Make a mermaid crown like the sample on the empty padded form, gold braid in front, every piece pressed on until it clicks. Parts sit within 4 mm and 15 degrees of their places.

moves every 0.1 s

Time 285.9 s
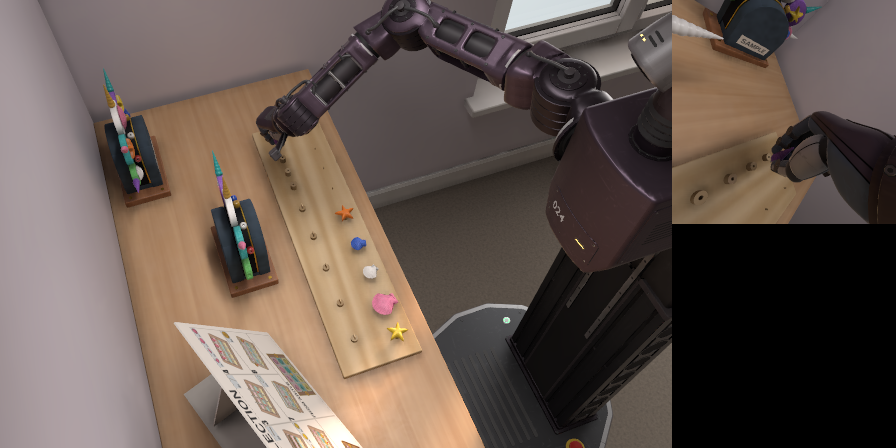C558 R469778480515597518424500565004t512530605i521548606m505546605r492536548l481535543e533699481

B500513500
Rt502509497i497492497m500497499r499500499 B500527500
R502497496501500500500 B501540499
B501550499
B501558499
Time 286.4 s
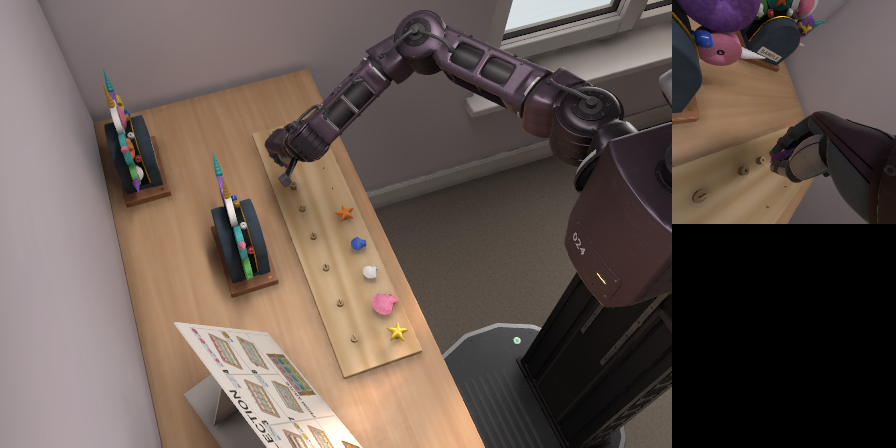C558 R475778462515597518424500565005t512530605i520548606m505546605r491536547l481535543e539699466

B501561499
B501561499
B501557499
B500552500
B500542500
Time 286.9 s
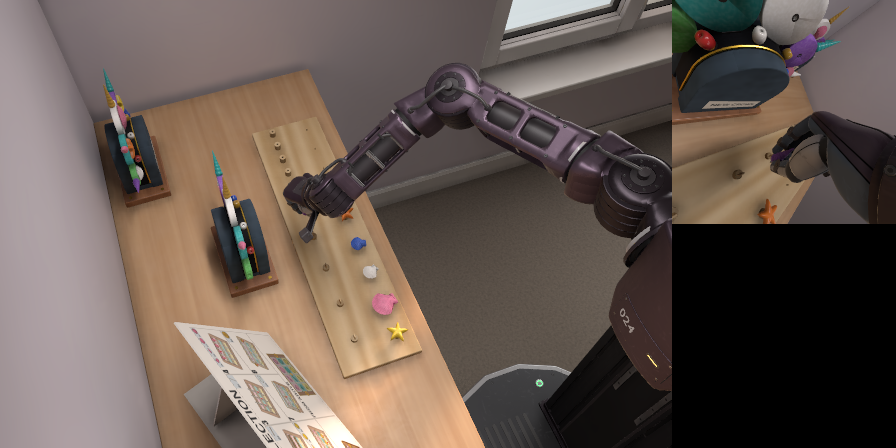C558 R485778432515597518424500565005t512530605i520548606m505546605r491536547l481535543e549699436

B500530499
B501517499
hold
hold
hold
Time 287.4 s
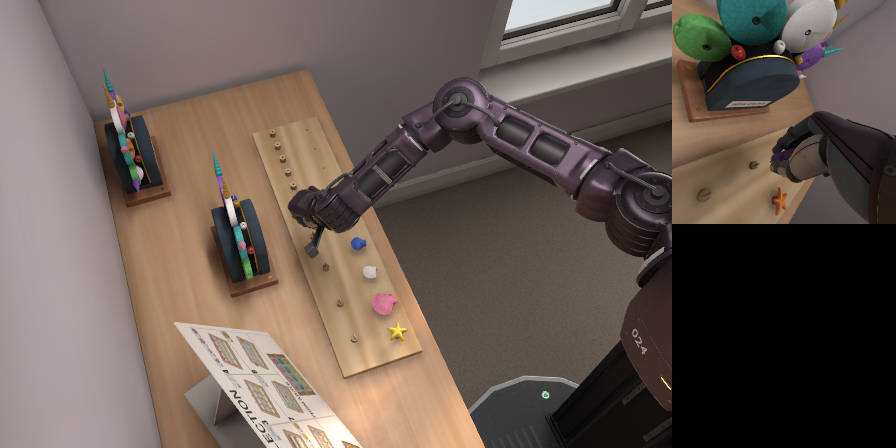C558 R487779428515597518424500565005t512530605i520548606m505546605r491536547l481535543e552699428

hold
hold
hold
hold
hold
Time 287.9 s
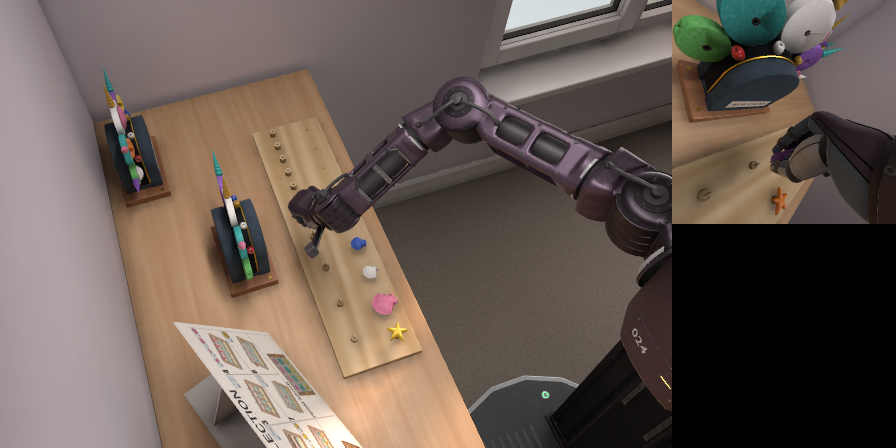C558 R487778427515597518424500565005t512530605i520548606m505546605r491536547l481535543e552699428

R500497496502497499500
R499493492504494497500
R497491486507490495500
R495490483509487494500
R494490482510486495500m500499499
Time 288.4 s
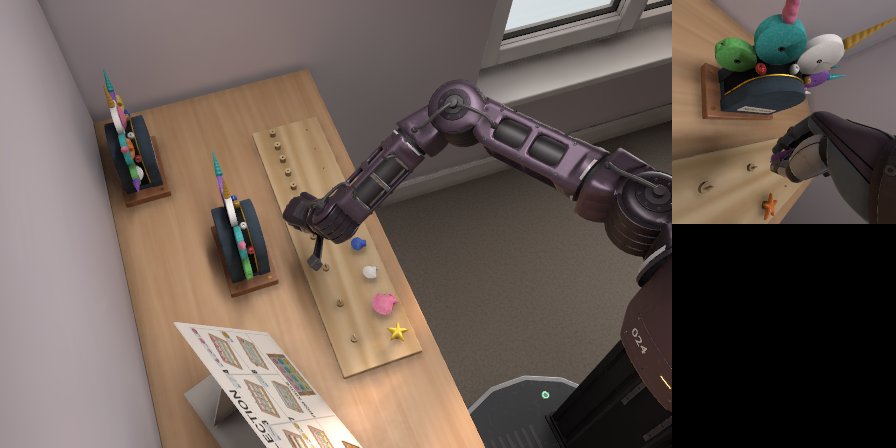C558 R486775422518593531415499552005t512530605i520548606m505546605r491536547l481535543e549698426

R493491481510486495500
R493493481510486495500
R493494480510486495500
R493495480510486496500
R492496480511486496500
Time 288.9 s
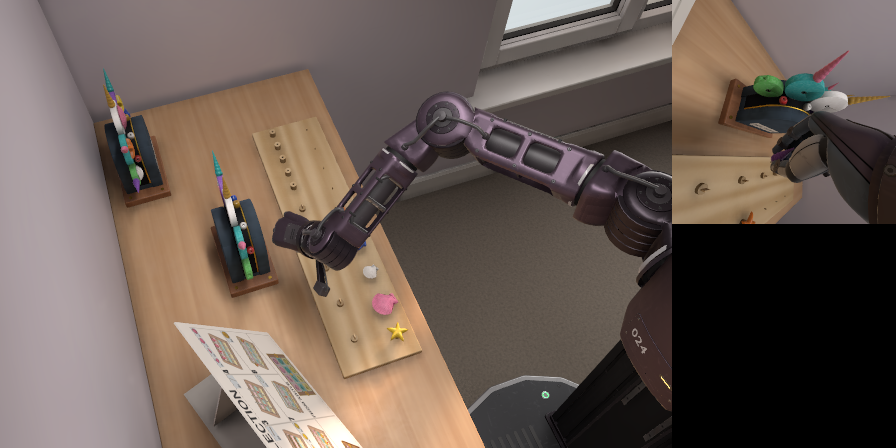C558 R482771413516585550405499530005t512530605i520548606m505546605r491536547l481535543e544698419

R491497480511486497500
R491498480511486497500e488498482
R491499480511486497500e489498482
R491500480511486497500
R491502480512486497500
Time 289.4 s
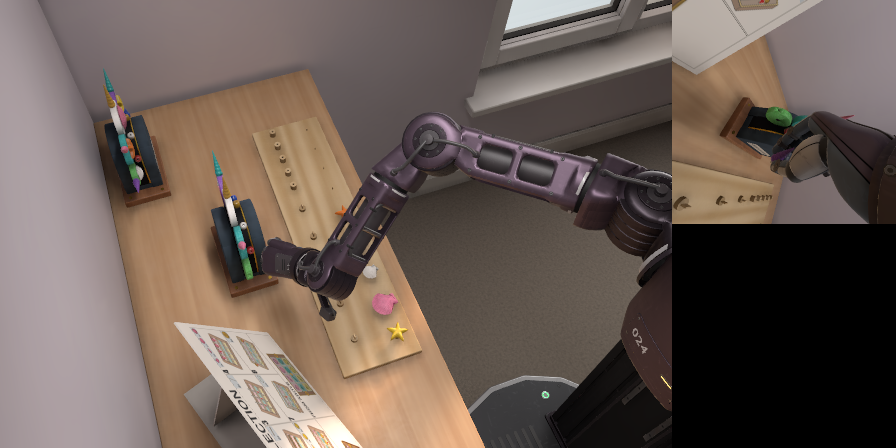C558 R476771404505572569400502505005t512530605i520548606m505546605r491536547l481535543e538698410

R490502481512487498500
R490502482512487498500
R491503483513487498500
R491503483513487498500
R490504484513487498500
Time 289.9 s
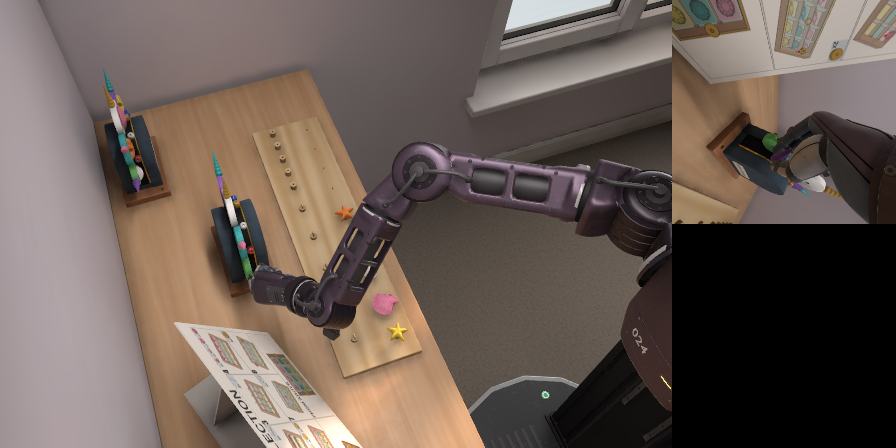C558 R469772394487552585403509479005t512530605i520548606m505546605r491536547l481535543e534701400

R490505485513488498500
R491505488513488498500
R492505489513488498500
R494505492513489499500e500512491
R496504495512491499500e502514497
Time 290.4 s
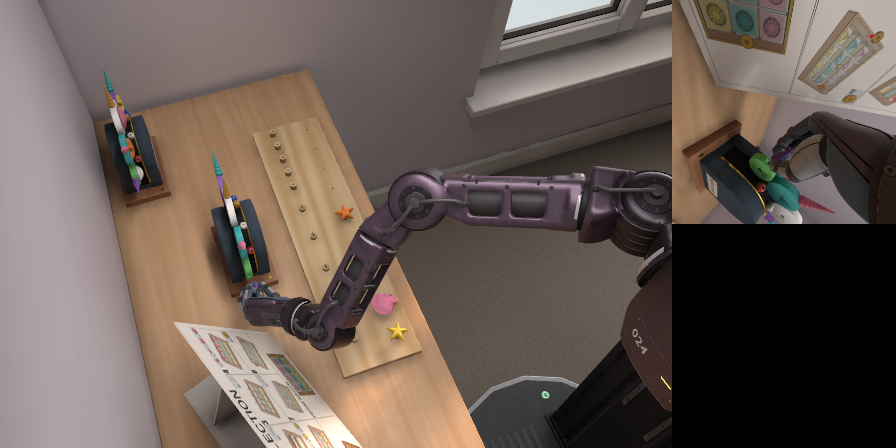C558 R463774389470531590409520463005t512530605i520548606m505546605r491536547l481535543e532706391

R497502498509493499500e502512500
R499501500506495500500
R501500500504497500500
R501500500
hold
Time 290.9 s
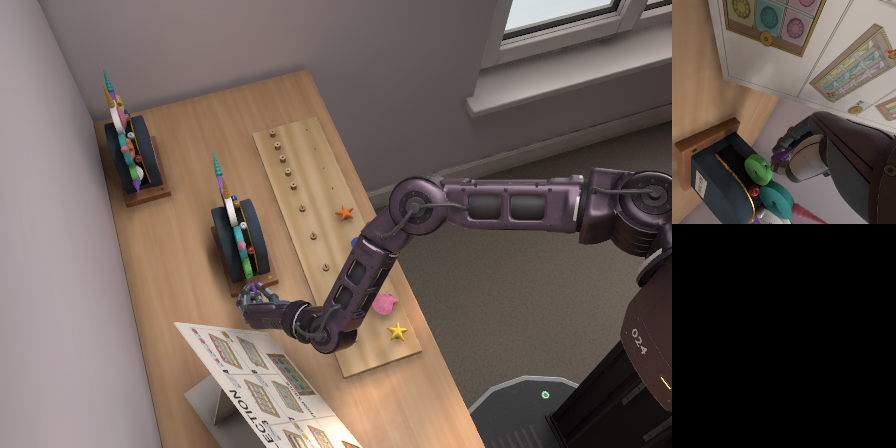C558 R462775389464523590412524459005t512530605i520548606m505546605r491536547l481535543e533710391

hold
hold
hold
R501498500
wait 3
R501498504498500499500
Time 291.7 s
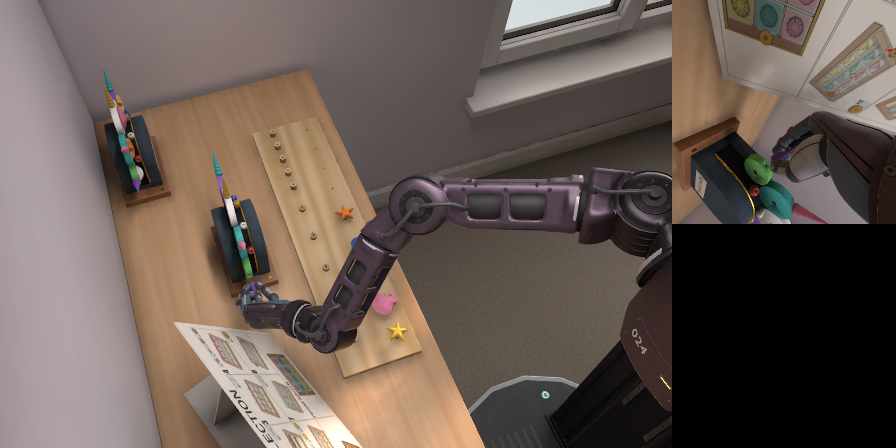C558 R462775389464524590412524459005t512530605i520548606m505546605r491536547l481535543e533710391

R500498507496500498500
R499499507
R499500505
R500500503499500500500
R501500502
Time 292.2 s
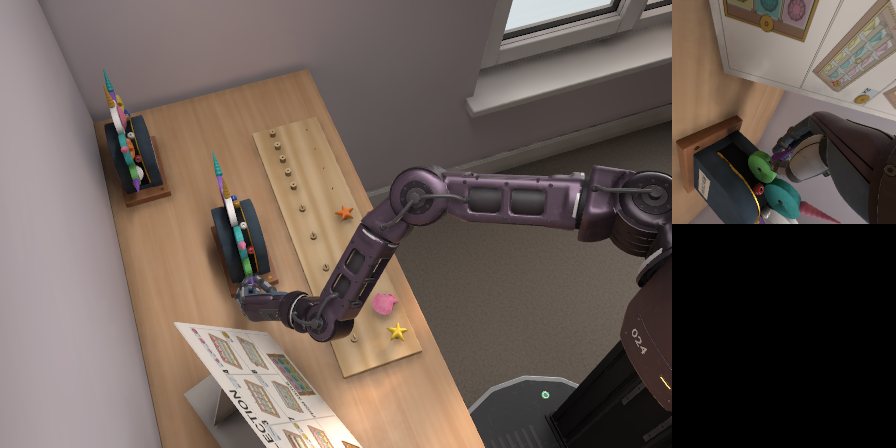C558 R462775392465528589412524458005t512530605i520548606m505546605r491536547l481535543e533708394

R500500503
R500500503e501504502
Re501504502
hold
hold
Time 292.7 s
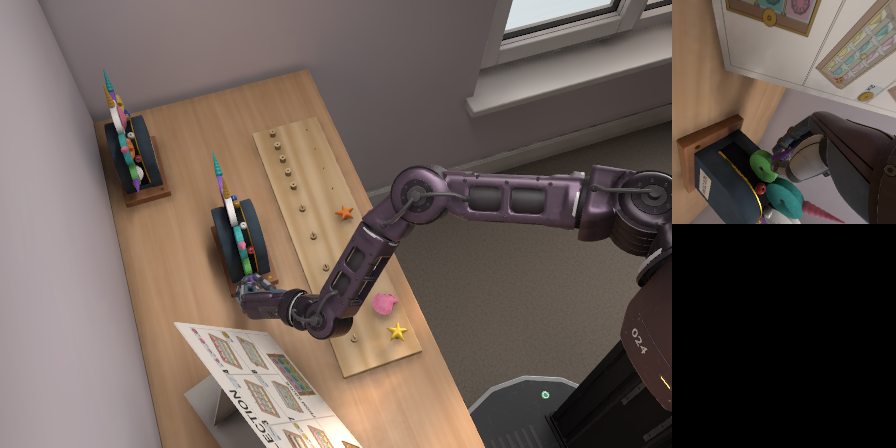C558 R461775393465528589412524458005t512530605i520548606m505546605r491536547l481535543e534709395

R500500503t502511497i498490496m500498500
R499500506t503516494i498487495m500496499
R499501507t503518493m500495498
R498501508i497487494m500495498
R498501510
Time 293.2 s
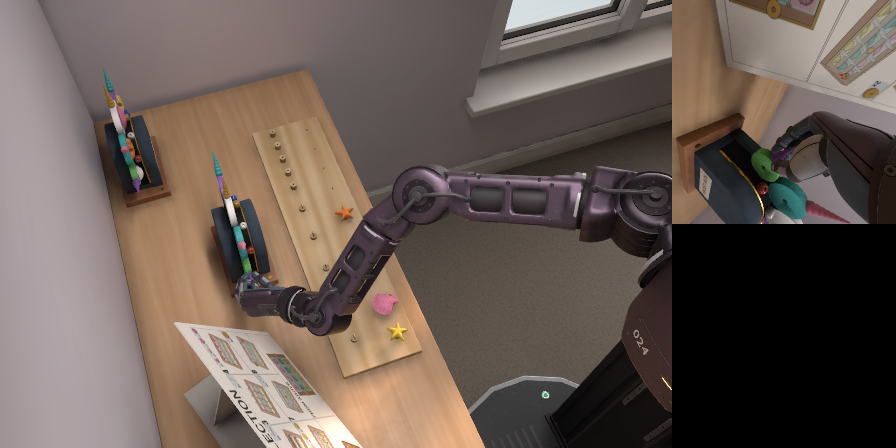C558 R461776395464529589413523458003t512531604i521547605m505545605r491536547l481535543e534710396

R497502512
hold
Rt503519493i497490497m500493497
R499500506
R501499502
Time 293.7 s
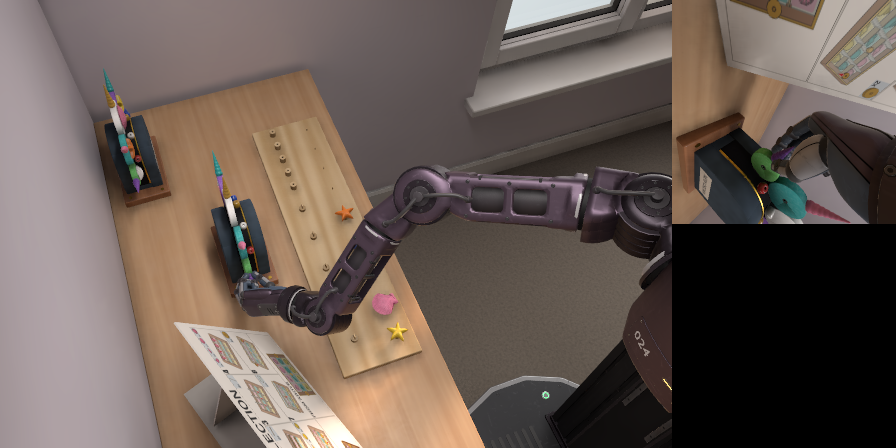C558 R461776395464529589413523458003t512531604i521548606m505545605r491536547l481535543e534710396

R501499500
R501499499
R502499498
R502499498t502517493i496488495m499492495
R502499498
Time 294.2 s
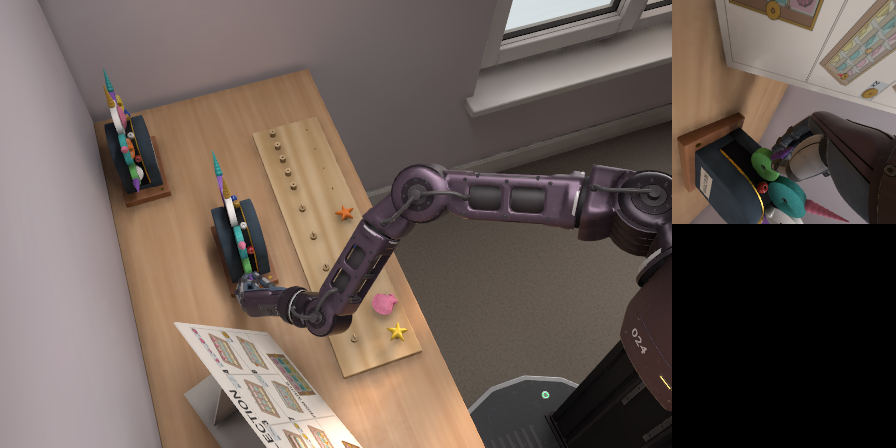C558 R461776394465528589412524458003t512532604i521549606m505545605r491536547l481535543e534710396

Rt501514495i497489496
hold
Rt502516494
Rt501513495i498491496m500494496
Rt500505499i499497499m500498499
Rt500499500i500501500m500501500
Rt500497500i500503500m500503500
Rt500495500i500505500m500505500
